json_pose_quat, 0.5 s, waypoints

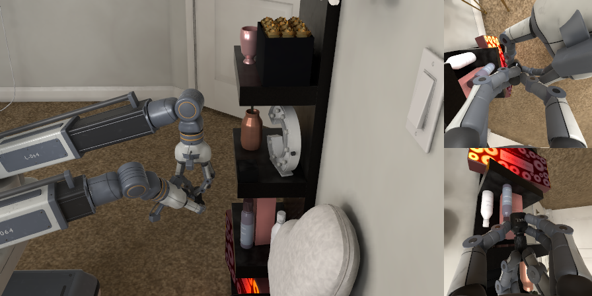R 632 75 207, 58 48 -66, -64 77 0, 20, tips 0 -19 145, 12 18 146, -12 19 146. L 629 81 255, 3 -3 -100, -99 12 -3, 3, tips 0 10 145, 12 -4 144, -12 -17 147. Camera 677 -922 967, 2 86 -50, 100 -2 0
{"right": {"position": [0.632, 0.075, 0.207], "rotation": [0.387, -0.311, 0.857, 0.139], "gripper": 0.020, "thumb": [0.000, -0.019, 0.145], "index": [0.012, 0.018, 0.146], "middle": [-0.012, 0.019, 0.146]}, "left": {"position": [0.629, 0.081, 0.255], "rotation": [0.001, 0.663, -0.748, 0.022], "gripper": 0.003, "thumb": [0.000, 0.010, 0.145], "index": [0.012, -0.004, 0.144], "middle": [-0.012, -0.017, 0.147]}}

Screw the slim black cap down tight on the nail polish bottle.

{"right": {"position": [0.633, 0.076, 0.207], "rotation": [0.388, -0.311, 0.857, 0.139], "gripper": 0.005, "thumb": [0.000, 0.004, 0.134], "index": [0.012, 0.001, 0.139], "middle": [-0.012, -0.002, 0.137]}, "left": {"position": [0.629, 0.086, 0.254], "rotation": [-0.009, 0.170, -0.985, 0.018], "gripper": 0.000, "thumb": [0.000, -0.013, 0.132], "index": [0.012, 0.004, 0.140], "middle": [-0.012, 0.008, 0.136]}}
